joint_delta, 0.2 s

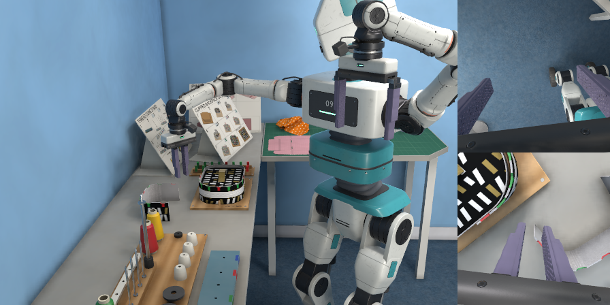R joints 101 70 -107 87 94 -83 -74, 464 -461 124, -1 0 -100, 100 0 -1, 26. L joints 150 43 -124 76 -53 111 -153, 430 330 463, 0 0 -100, 0 -100 0, 128. Torso joints 375. Base. Camera 1321 965 790, -57 -75 -34, -78 62 -4

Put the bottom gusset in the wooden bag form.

R486490507462502504378500 B500500500
